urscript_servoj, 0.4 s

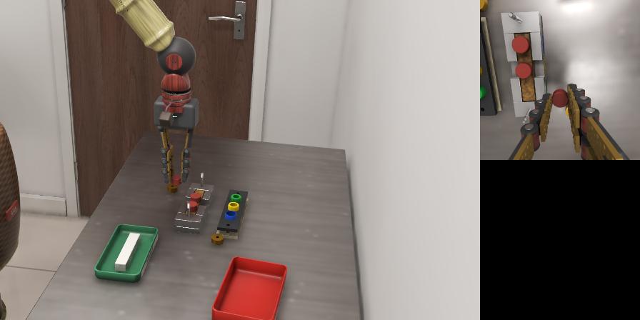R joints -3 17 34 89 0 39 -83, 597 28 79, 1 -1 -100, -100 6 -1, 22. Torso joints 243. Camera 821 -1221 747, -6 89 -45, 99 9 5
servoj([-0.0504, 0.2902, 0.5927, 1.5600, -0.0082, 0.6845, -1.4570])
rq_move(212)
set_torso([0.243])

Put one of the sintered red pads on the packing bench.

servoj([-0.0545, 0.3167, 0.6407, 1.5825, -0.0076, 0.5937, -1.4527])
rq_move(217)
